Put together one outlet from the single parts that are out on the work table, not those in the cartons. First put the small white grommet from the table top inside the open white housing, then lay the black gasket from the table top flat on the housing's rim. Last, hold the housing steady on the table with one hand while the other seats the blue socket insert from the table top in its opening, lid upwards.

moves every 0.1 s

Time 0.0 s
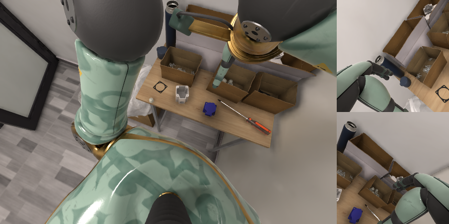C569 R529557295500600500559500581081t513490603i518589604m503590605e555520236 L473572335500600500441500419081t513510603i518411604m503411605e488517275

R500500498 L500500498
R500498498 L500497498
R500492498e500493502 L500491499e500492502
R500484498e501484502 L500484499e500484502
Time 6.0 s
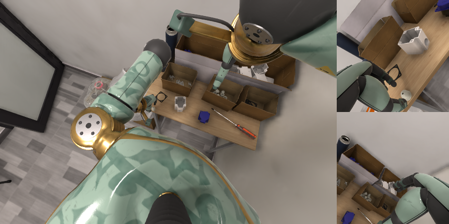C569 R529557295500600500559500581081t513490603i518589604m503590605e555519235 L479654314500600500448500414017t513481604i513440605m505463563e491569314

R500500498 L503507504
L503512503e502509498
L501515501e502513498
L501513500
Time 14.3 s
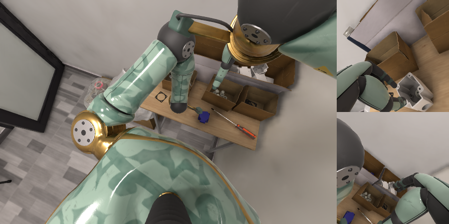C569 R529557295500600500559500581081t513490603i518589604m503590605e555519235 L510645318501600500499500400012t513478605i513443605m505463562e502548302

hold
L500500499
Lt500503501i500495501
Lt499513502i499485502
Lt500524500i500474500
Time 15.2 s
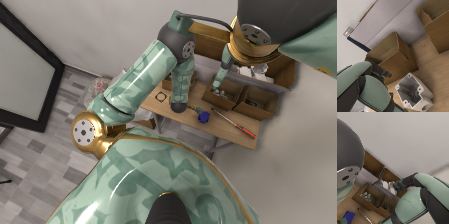C569 R529557295500600500559500581081t513490603i518589604m503590605e554519235 L510645318500600500499500400060t512510603i513412604m505463562e502548302

hold
L493500502500503500500t500497501i499504501
L486500505500507500500t500491500i499510497
L479500509500511500500t500489496i500512492
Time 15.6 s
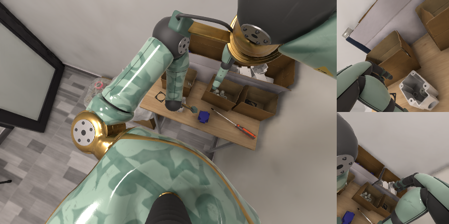C569 R529557295500600500559500581081t513490603i518589604m503590605e554519235 L506645320500600500492500400050t512504604i512421605m505463562e499548304

L473500513501515500500t500488491i500511488
L469500513501516500500t501488487i501509489
L469500512500516500500t501489490i501510494
L472505512500516500500t501489494i501510497
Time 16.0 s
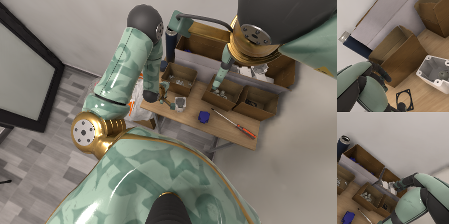C569 R529557295500600500559500581081t513490603i518589604m503590605e555519235 L493645326501600500468501405028t513489592i513434592m505463562e487549313

L476512510500516501500t501490498i501509499
L483522507500515501500t501488499i501511500
L489529504501513500500i501505500
R501500498 L493525502501509500500i500505500
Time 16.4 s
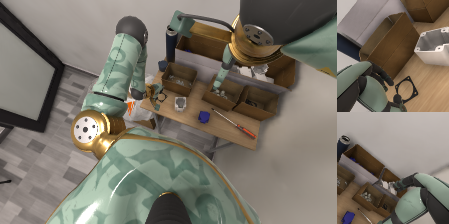C569 R529557295500600500559500581081t513490603i518589604m503590605e555519235 L486655329500600501449501414011t514477591i515444592m505463562e477558319

L496516501500506500500t500499500i500501499
L499508499t499505500i500505499m500500499
L500502498t500503500i500501500m500500501
Lt500501500m500500501
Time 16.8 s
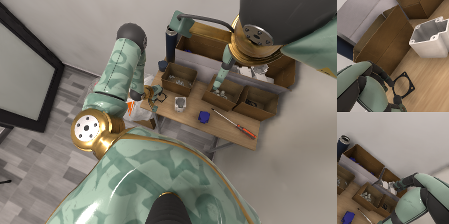C569 R529557295500600500559500581081t513490603i518589604m503590605e555519235 L485659330500600500446500416011t514479591i515447591m505463562e476563320

Lt500496499i500502499m500500499
Lt500497500i500501500m501500500
Lt500498499i500502499m500500499
Lt501498500i500499500m500500501
L501499499t500499500i500501500
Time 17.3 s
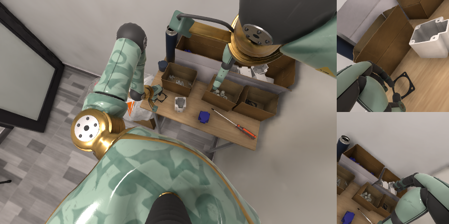C569 R529557295500600500559500581081t513490603i518589604m503590605e555519235 L485659330500600500446500416007t515475590i515448591m505464562e476563320

Li500499501
hold
hold
L500507499
L500514499
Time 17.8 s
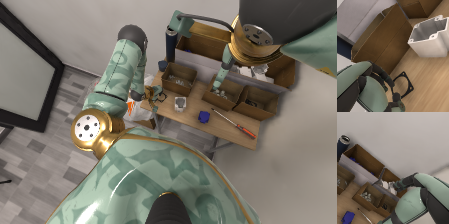C569 R529557295500600500559500581081t513490603i518589604m503590605e555519235 L485661330501600500446500416007t514475590i515447592m505464562e476564320

L500515499
L500513499
L500510499
L500507498
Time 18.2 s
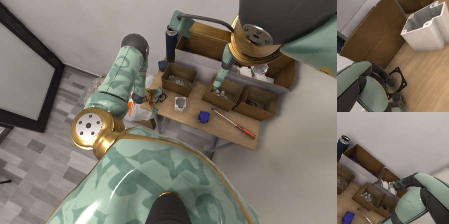C569 R529557295500600500559500581081t513490603i518589604m503590605e555519235 L485666330501600500446501416007t514475590i515447591m505464562e476570320

L500503498
hold
Lt500500501
hold
Lt500496501i500503501
Li500504500
